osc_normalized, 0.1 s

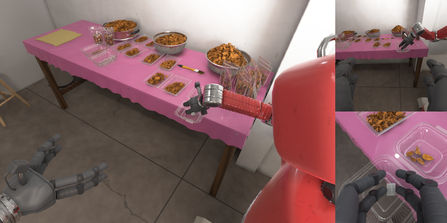R 475 -425 783, 47 -39 -79, -64 -77 0, 17, tips 18 -17 147, 18 16 147, -18 16 147, -18 -16 147. L 533 116 1008, 9 -96 -27, -99 -6 -11, 126, tips 18 74 147, 18 -74 147, -18 -74 147, -18 74 147. Camera 209 220 1414, 39 -61 -69, -84 -54 0

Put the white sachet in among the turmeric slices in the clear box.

[0.000, 0.000, -0.006, 0.000, 0.000, 0.000, 0.73, 0.000, 0.000, 0.000, 0.000, 0.000, 0.000, 0.000, 0.000, 0.000, 0.000, 0.000, 0.000, 0.000, 0.000, 0.000, 0.000, 0.000, 0.000, -1.00, 0.000, 0.000, 0.000, 0.000, 0.000, 0.000, 0.000, 0.000, 0.000, 0.000, 0.000, 0.000]
